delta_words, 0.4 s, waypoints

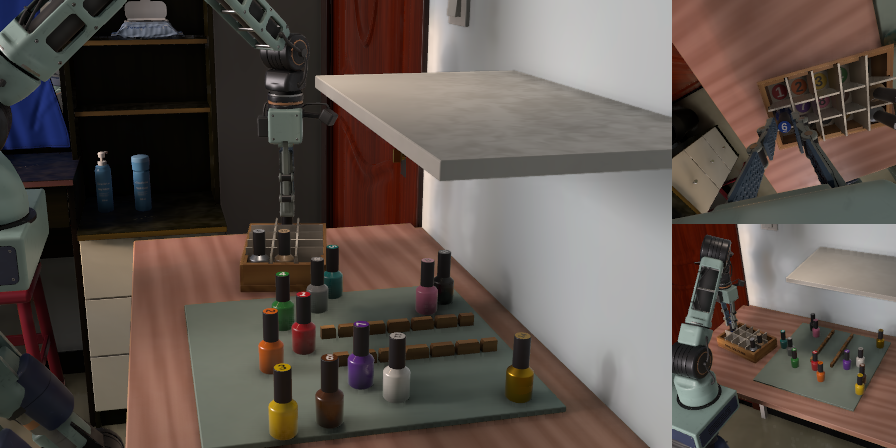R -90 435 1519, 0 100 0, 2 0 -100, 27. Base. Camera 536, 0 30 95, 100 0 0

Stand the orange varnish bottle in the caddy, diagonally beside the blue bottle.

R up 34 near 14 tipleft 1 open 8 B499501500
